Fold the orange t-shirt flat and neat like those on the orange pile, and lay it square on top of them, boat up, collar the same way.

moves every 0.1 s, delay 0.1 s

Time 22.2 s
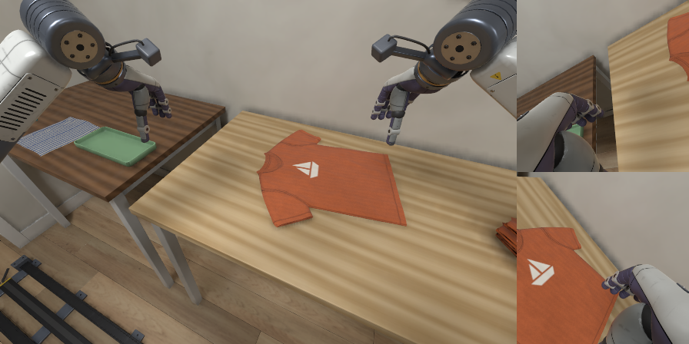C541 R569562355500600500513500599087t515498625i521599626m504601625r488601622l472599605e620553279 L444563361500600500488500401088t515503625i521401626m504399625r488399622l472401605e385560298

R523522498500502500500t500507501i500496501r500497500 L542515511500502500500t500489501i500506501m500504500r500503500
R522522498500502500500t500521501i500489501m500492500r500495500l500498501 L541517511500502500500t500500499i500502499m500505500r500505500l500502501
R521523498500502500500t500501499i500498499m500495500 L539519511500502500500t500500499i500502499m500504500
R520524499500502500500t500496498m500495500r500495500l499499501 L537520511501502500500t500493500i500503500m500503500r500505500l500503501e523505514
R518524499500502500500t500491498i500502499m500497500r500496500 L536521510501502500500t500499499i500503500m500504500
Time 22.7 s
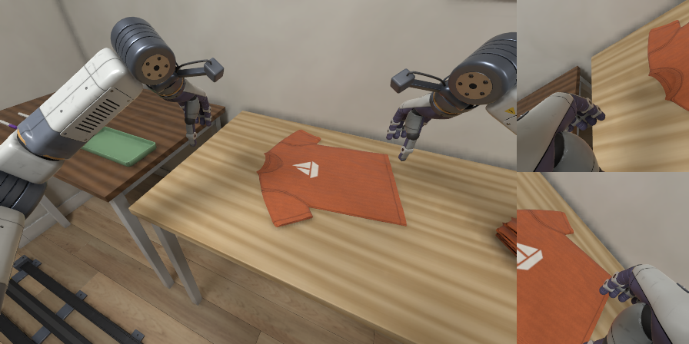C541 R581574354500600500516500599069t515508626i521591626m504594625r488595622l473595607e627559270 L466572367500600500484499401080t515500625i521406625m504405625r488405622l472404607e399563308

R517524499500503500500t500505500i500496500m500496500r500495500l500496502 L534522509500502500500t500489500i500507500m500504500r500505500l500504502
R516524500t501525499i500486501m500492500r500496500 L532524509500502499500t500501499i500502499m500504500r500503500
R515525500500502500500t500504500i500496500m500495500r500495500l500495501 L530524509500502499500t500492500i500503500m500503500r500505500l500504502
R514525500500502500500t500498499i500498499m500496500 L529525509500502500500t501478498i500511500m500508500
R513525501500502500500t499493500i500499499m500497500r500495500 L528525509501502500500t500498500i500505500m500505500r500505500l500505501
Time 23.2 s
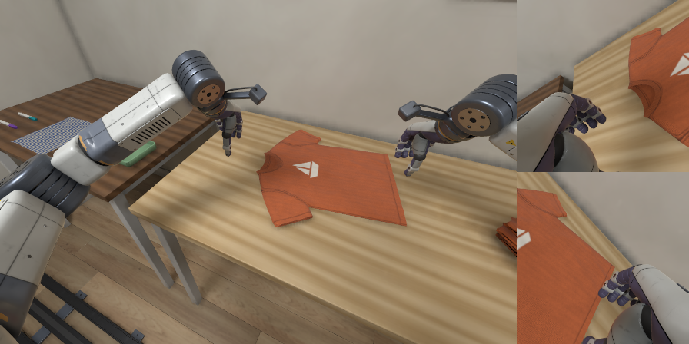C541 R590588354500600500520500598055t515515625i521585626m504586625r488588622l473587610e630563263 L484584372500600499480499402065t515490625i521412625m504410625r488411621l472409609e411568313

R512526501500502500500m500497500l499501499 L527526508501502500500t500501500i500501500m500501500l500503500
R511527502500502500500t500503500i500495500m500495500r500495500l500501499 L525527508500502500500t499509500i501500500m500504500r500505500l500503500
R510527502500502500500t501511499i500494500m500497500l500499499 L524528508500502500500i500502500l499500499
R509527502t500504500i500496500m500496500r500496500l499503498 L522528507t500499500i500505500m500505500r500505500l499497498
R508526502t500508500i500495500m500497500l499499498 L519530506501501500500t500496500i500502500m500501500l499500498e514510501
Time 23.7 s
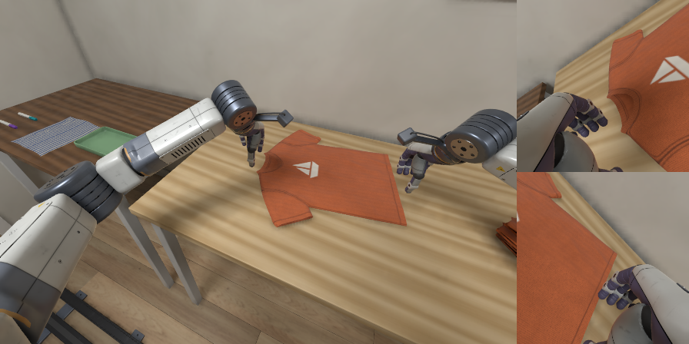C541 R596602355500600500524500597049t515516624i521579625m504581625r488582622l474581611e631567259 L498599376500600500477500403055t515488624i521418625m504418625r488418622l473418611e422575315

R506525501t501514498i500491499m500493499r500497500l499499498 L516529506t501484498i500507499m500503499r500504500l499501498
R504521501t500502500i500498500m500499500 L513527504t500494500i500504500m500502500
R503518502t500495500i500501500m500499500r500498500 L510524503t501484497i499511499m500507499l500502499
R502514502t499491501 L507519502t499506501i500499501m500503501l500501500
R501510501l500499500 L504514502i500498500
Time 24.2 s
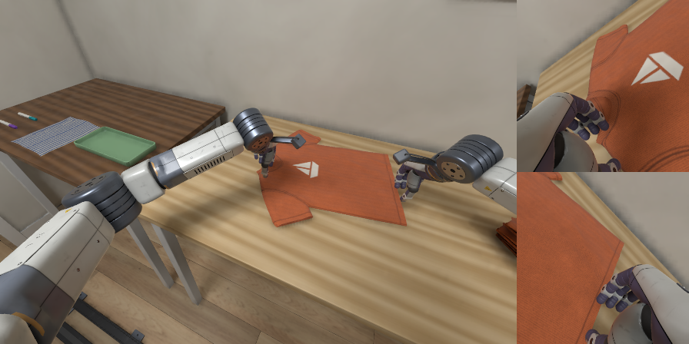C541 R598614356500600500524500597042t515520624i521576625m504577625r488578622l473580609e631570258 L505613379500600500476500403034t516474623i521428625m504423625r488422622l473420609e427580315

R501505500
L501502500
hold
hold
R500500500
R500502500 L499502500
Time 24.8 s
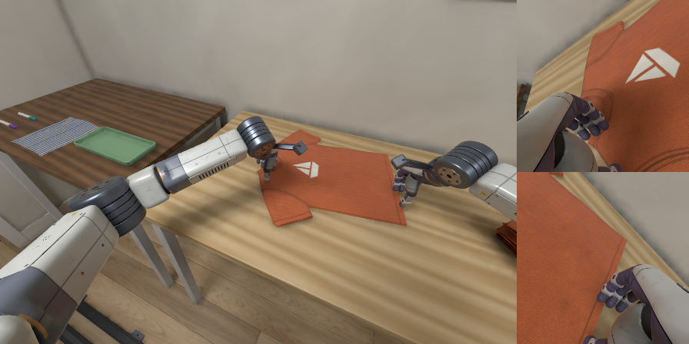C541 R599616356500600500524500597045t515517624i521576625m504577625r488578622l473579609e631571258 L506616379500600500476500403045t515483624i521424625m504423626r488422622l472421609e428581315

R500504500 L499504500
R499505500500501500500 L500505500
R499505500 L500505500
R500505500 L500505500
R500505500 L500504500
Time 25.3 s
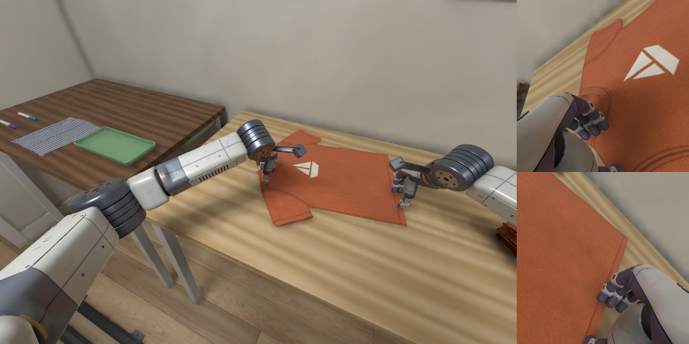C541 R599618356500600500524500597045t515517624i521576625m504577625r488578622l473579609e631571258 L506618379500600500476500403045t515483624i521424625m504423626r488422622l472421609e428582314

R500505499 L500504500
R500505499 L500505500499500499500
R500504500 L500505500
R499504500 L500505500500500500500
R499505500 L500505500
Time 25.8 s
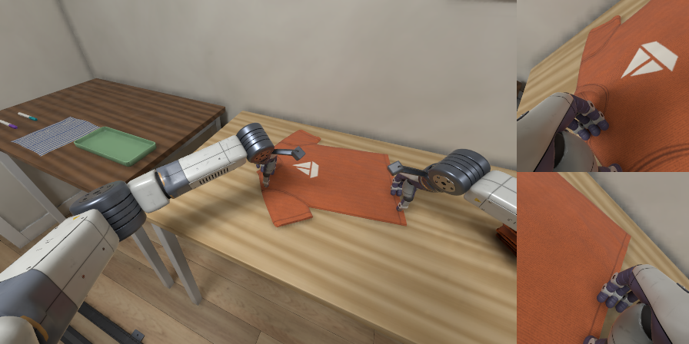C541 R599621356500600500524500597045t515517624i521576625m504577625r488578622l473579609e631572258 L506621379500600500476500403045t515483624i521424625m504423626r488422622l472421609e428584314

R500505500 L500505500
R500505500 L500505500
R500505500 L500505500
R500505500 L499505500
R500500500 L500500500
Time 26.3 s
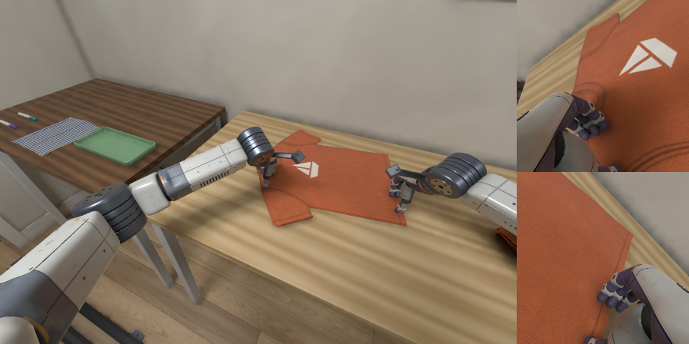C541 R599622356500600500524500597045t515517624i521576625m504577625r488578622l473579609e631573258 L506623379500600500476501403045t515483624i521423625m504423625r488422622l472421609e428585314

hold
hold
Lm499500499
hold
hold
R500501500
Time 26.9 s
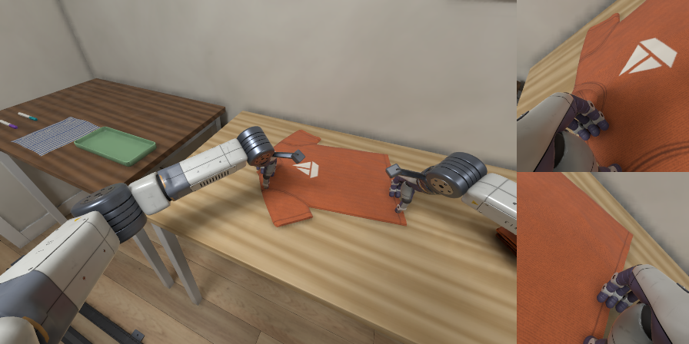C541 R598622356500600500524500597045t515517624i521576625m504577625r488578622l473579609e631573258 L506622379500600500476500403045t515483624i521424625m503424625r488422622l472421609e428584313

R500502500 L500502500m501500501
R500503500 L500503500
L500504500
R500503500m499501501
R500504500 L500505500m500499500
Ri500501501
hold
R501505500t500502500i500499500m500499500r500494500l500494500 Lt501498500r500506500l500506500
Rt501514498i500493499m500496499 Lt501486498i500507500m500503500
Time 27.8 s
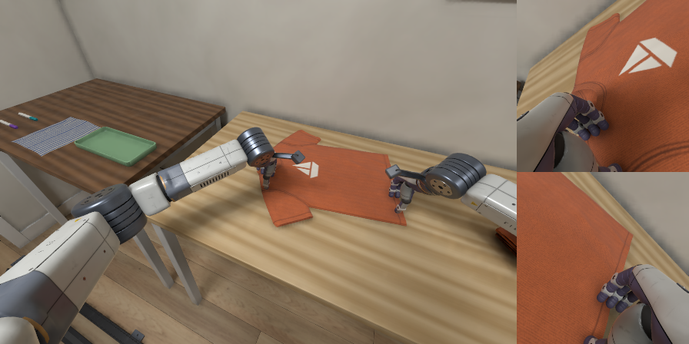C541 R598622356500600500524499597045t515517624i521577626m504577625r488578622l473579609e631573258 L506623379500600500476500403045t515483624i521423625m504423625r488422622l472421609e428585314

Rt502525494i500488497m501493498r500494500 Lt502474494i500513498m500507499
Rt502526493i500487497m501492498l500498500 Lt503470491i500517497m500509498r500503500l500502500
Rt502518495i500489498m500493499r500496500l500497500 Lt502479493i499514497m500509498r500505500l500504500
Rt500504500i500495500r500495500l500495500 Lt500495499i500507499m500506500r500506500l500506500
R500503500t499495503i500499501m500498501r500495500l500494500 L499503500t499506504i500501501m500503501r500506500l500507500
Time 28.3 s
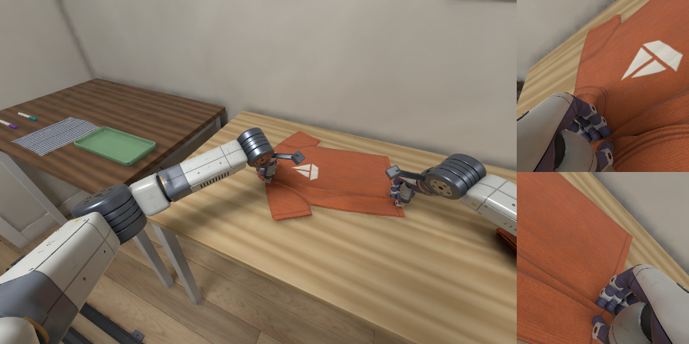C541 R599623356500600500524500597008t517543618i521564623m504568623r488570622l473572609e631573258 L506623379500600500476500403005t517455617i521437623m504432623r488430622l472427609e428585313

R500504500t499492503m500499501r500495500l500494500 Lt499509504i500500501r500505500l500506500
Rt499492503i500501501m500499502r500496500 L500504500t499509504m500501501r500505500l500505500
Rt499493502i500502501r500497500l500497500 L500505500t499507503i500499501
Rm500500501l500499500 Lm500500501
Rt500494502i500503501m500502501r500502500l500502500 Lt499505501i500497501m500498501r500498500l500498500
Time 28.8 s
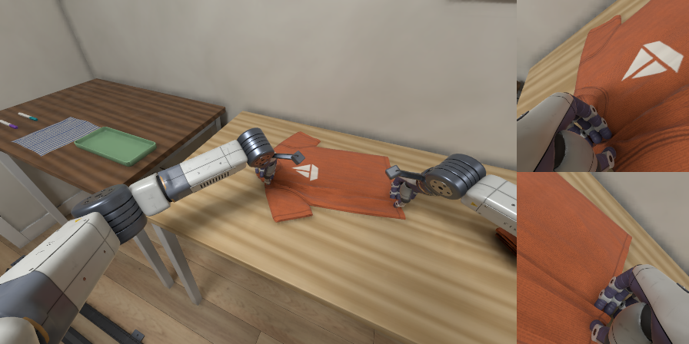C541 R599623356500600501524499597015t515534622i521563624m504566624r488563622l472565609e631573258 L506623379501600501476501403013t516464623i521438624m504436624r488438622l472437609e428585314

Rt500492502i500505501m500504501r500506500l500506500 Lt499509501i500494501m500496501r500493500l500493500
Rt500491502i500506501m500504501r500508500l500508500 Lt499511501i500492501m500495501r500491500l500491500
Rt500491501i500506501m500504501 Lt500510501i500492501m500494501
Rt500491501i500505501m500504501 Lt500509501i500493501
Rt500492501i500505501m500504501 Lt500507501i501493501m500495501
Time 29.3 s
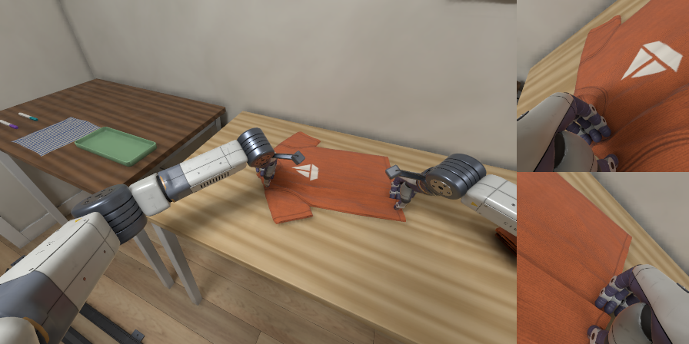C541 R599623356500600500524499597026t515527624i521568625m504568625r488570622l472572609e631573258 L506623379501600501476501403027t515474624i521433625m504432625r488430622l472428609e428585314

Rt500493501 L499505502t500506501
R500505501t500500501i500501500m500501500r500494500l500494500 Lt500500501i500498501m500499501r500506500l500505500
Rt501512498i500494499m500497500 Lt501484497i500508499m500504500
Rt502523494i500488497m500494499 Lt503468490i499516496m500508498
Rt503530490i500485496m500492498 L500505501t505461483i499521493m500511496r500502500l500503500
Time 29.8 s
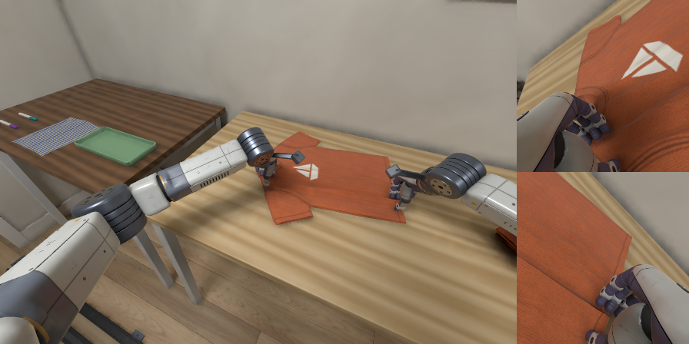C541 R599622356500600500524500597030t515525625i521569625m504570625r488567622l472568609e631573258 L506623380501600500476501403030t515475624i521430625m504430625r488433622l472431609e428585314

R500504500t503526489i500486496m500492498r500497500l500498500 L500504500t503474488m500510497r500503500l500504500
Rt501514494r500497500l500497500 Lt501488495i500510497m500505499r500504500l500504500
Rt501514494i499488497m500495499r500496500l500496500 L500504500t502487494i500512496m500505499l500503500
R500504500t501512495m500495499r500497500l500496500 Lt502488494i500513496m500505499r500503500l500503500
Rt501509496i499490497r500497500l500497500 Lt501491496i499511497r500503500l500503500
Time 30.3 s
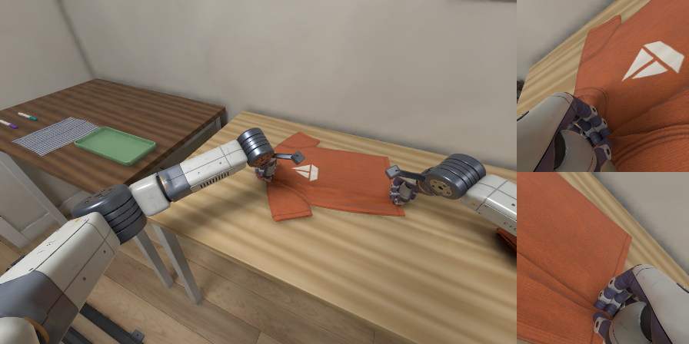C541 R599623356500600500524500597001t517546619i521561624m504561623r488561622l472563609e631573258 L506623379500600500476500403000t517454619i521439623m504439623r488439622l472437609e428585313

R501505500t500504499i500492498m500497500r500497500l500497500 L500505500t500496499i499508498m500503500
Rt500503499i500493498r500497500 Lt500491497i499510497m500504499r500502500l501502500
Rl500498500 Li500511497r500502500
Rt501510496i500490497m500496499 Lt502484493i500515495m501507498l500502500
Rt503521489i499483494m501493497 Lt503476486i500520492m501509496
Rt504528483i499479491m501490496 L500505501t504472483i499522491m501510496r500501500
R500506500t504530482i499478490m501490496r500499500l500499500 Lt504471482i498523490m500511496r500501500l500501500
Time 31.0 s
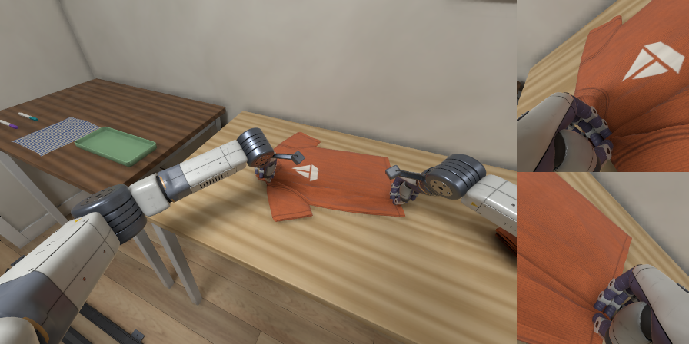C541 R599623356500600501524499597000t516545620i520560625m504560624r488557622l472559609e631573258 L506623380501600501476501403000t518454620i522440625m505440624r488443622l472441609e428585314

Rt505530481i500477490m500489496 Lr500502500
R501505500t505530481r500498500l500498500 Lt504471481i498525489m500512495l500502500
Rt506531481i502476490 Lt501469480i492523490r500502500
Ri499475489m501489495r500498500l500498500 Li491523490m500513494r500502500l500502500
Rt505531480 L499505501t503471481i497525489
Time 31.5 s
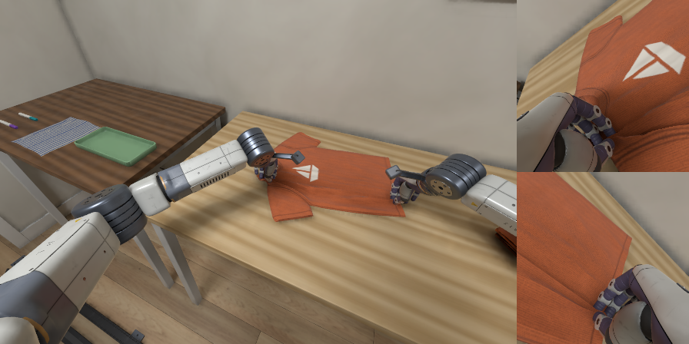C541 R598623356500600501524499597000t516546620i519561625m503557624r488555622l472557609e631573258 L506623379501600501476501403000t517452619i520439625m504442624r488445622l472443609e428585314

Rt505531480i500474489r500498500 Lt505471482r500502500
Rm501490496l500499500 Lt504471481i499527488m502511495l501501500
Rt503531480
Rt503532480i496474488m501490496
Rt503532479r500499500l500499500 Lm501511495l500501500
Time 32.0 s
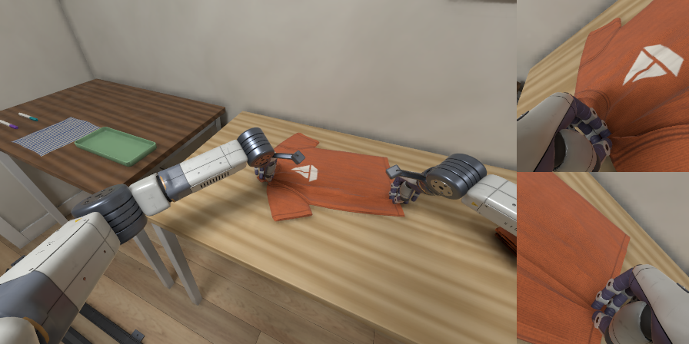C541 R599622356500600501525499597000t518547620i524560625m504556624r488553622l472556609e631573258 L506623379501600501476501403000t517452619i520439626m504443624r488447622l473445609e428585314

Ri496473488
Rt504532479m500489495l501499500
Lt504470481
R500504500r500499500l500499500 L499503501
R500501500t504533478i497472487l500499500 L499501501m500512495
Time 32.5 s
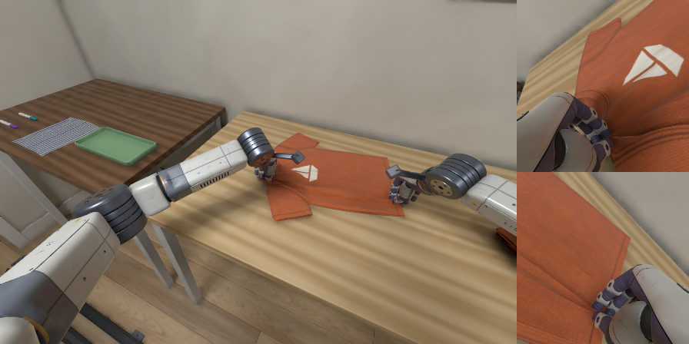C541 R599622356500600501524499597000t517547621i522560626m503555624r488552622l473554609e631573258 L506622379501600500476501403000t517451620i520439626m504443625r488447622l473446609e428585314

R500497501l500499500 L499497501t504470480i500528487r500501500
R500492501l500499500 L499492501i500529487l500501500
R500487500t504533478m502489495r500499500 L499486501m502512494
R500483500 L500483500r500501500
R501482500t504534478 L501483500t504470480
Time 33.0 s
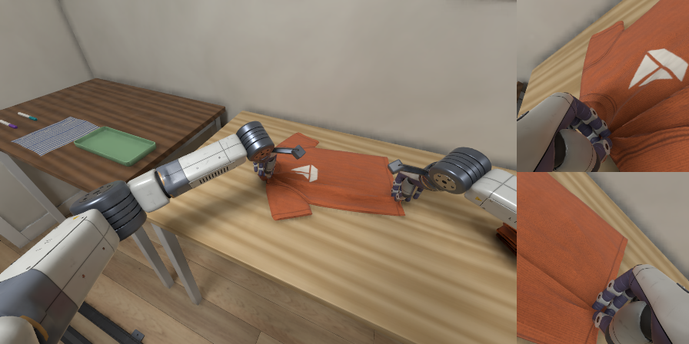C541 R598617356500600500524500597000t517547621i522560626m504555625r488551622l472553609e631571258 L506617379500600500476500403000t517451620i520439626m504445624r488448622l473446609e428583314

R501483500i497471487 L501483500
R500483500 L500482500
R500482500l500499500 L500482500i499530487l500501500
R500482500t504534477m500488494 L500482501
R500483501r500499500 L500483501m501511494r500501500
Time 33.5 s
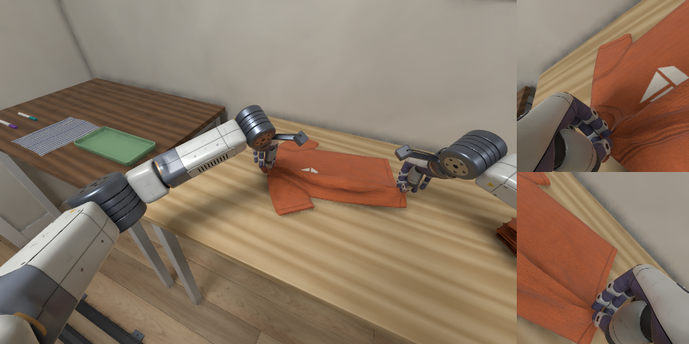C541 R599608356500600500525500597000t518547621i522560627m505555625r488551622l472552609e631568258 L506608379500600500476500403000t518451620i522439627m504446624r488449622l472447609e429578316

R500483501 L500483500499500501500t504469479
R500483500 L500483500m500511494
R499483500i497470486 L500483500
R500483500 L500483500i497530486l500501500e500488503
R500485500 L500485500t503468479r500501500
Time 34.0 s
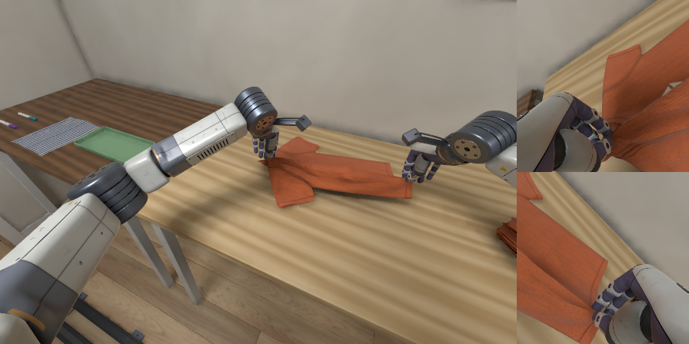C541 R598599356500600500524500597000t517547621i522560627m504554625r488550622l472552609e631566259 L506599379500600499476499403000t518451620i522439627m503449623r488450622l472447609e430575317

R500488500 L499488500m502508496
R500491500 L500491500
R500493500 L501494500
R500497500499500500500 L501497500
Lm501510495
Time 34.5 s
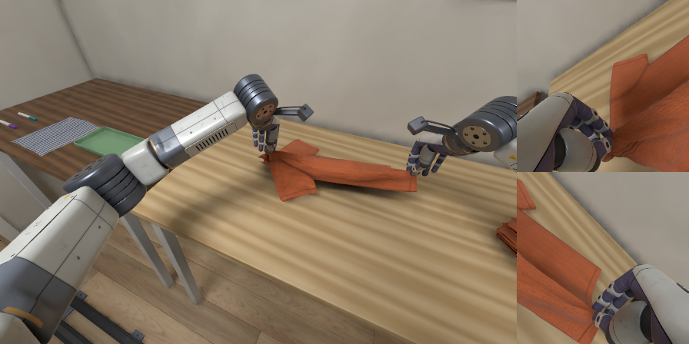C541 R598594356500600500524500597000t517547621i521560627m504554625r488550622l472552609e631564260 L506594379499600499476499403000t518450620i522439627m504448624r488451622l472448609e430571318

hold
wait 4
R500498499 L499498499
R500496499 L499496498
R500493498500499500500 L499493497
R500492498 L499492496
